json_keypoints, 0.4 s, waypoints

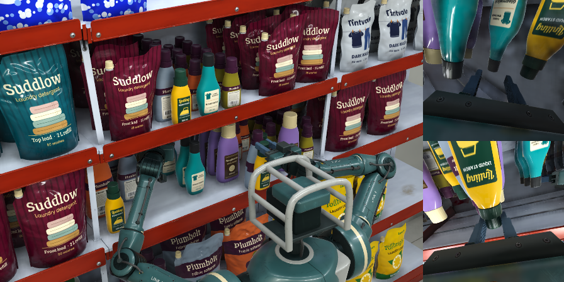R 408 -196 1248, 100 0 0, 0 100 0, 31. L 672 30 1226, 77 -64 0, 64 77 0, 50. Base. Camera -830 854 2121, 73 -50 -47, -56 -83 0
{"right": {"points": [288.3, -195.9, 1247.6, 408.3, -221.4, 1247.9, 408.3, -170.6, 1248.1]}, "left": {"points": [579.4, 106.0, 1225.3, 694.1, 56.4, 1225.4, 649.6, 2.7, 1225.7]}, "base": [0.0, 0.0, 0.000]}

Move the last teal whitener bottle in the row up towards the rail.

{"right": {"points": [288.0, -195.6, 1248.1, 408.0, -205.7, 1248.6, 408.0, -185.7, 1248.6]}, "left": {"points": [583.2, 103.2, 1225.0, 697.9, 53.7, 1225.4, 653.6, -0.1, 1225.7]}, "base": [0.2, -0.4, 0.000]}
